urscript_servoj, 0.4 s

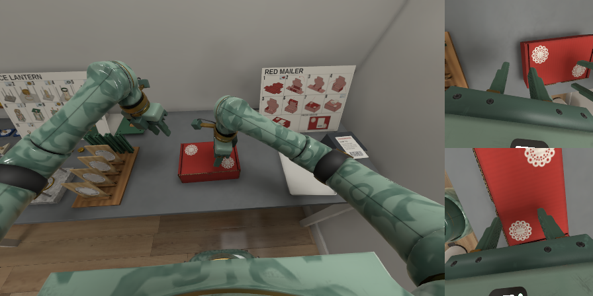R joints 60 14 -61 99 96 -121 20, 462 2 122, 6 21 -98, 100 0 6, 65. L joints 63 37 -47 104 110 -126 79, 522 189 191, 15 -16 -98, -29 -95 11, 35. Torso joints 295. Base. Head -3 53. Camera 157 -4 571, 60 -3 -80, -5 -100 0
servoj([1.0551, 0.2404, -1.0602, 1.7318, 1.6767, -2.1065, 0.3515]) # right
rq_move(104) # right
servoj([1.1083, 0.6502, -0.8146, 1.8191, 1.9134, -2.2077, 1.3848]) # left
rq_move(174) # left
set_torso([0.295])
set_base([0.000, 0.000, 0.0000])
set_head([-0.0518, 0.9301])

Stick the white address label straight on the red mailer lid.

servoj([1.0576, 0.2674, -1.2383, 1.9524, 1.2325, -2.2498, 0.6902]) # right
rq_move(143) # right
servoj([1.1091, 0.6503, -0.8152, 1.8198, 1.9139, -2.2081, 1.3864]) # left
set_base([0.000, 0.000, -0.0002])
